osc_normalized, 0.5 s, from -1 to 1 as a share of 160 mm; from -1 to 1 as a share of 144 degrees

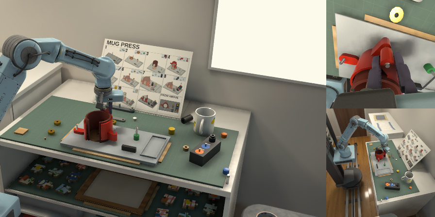R 558 -264 960, 8 4 -100, 46 -89 0, 21. Base. Camera -825 -861 1762, 86 22 -46, 27 -96 5

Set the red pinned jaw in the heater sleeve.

[0.001, -0.005, -0.078, 0.001, 0.000, -0.008, 1.00, 0.000, 0.000, 0.000]
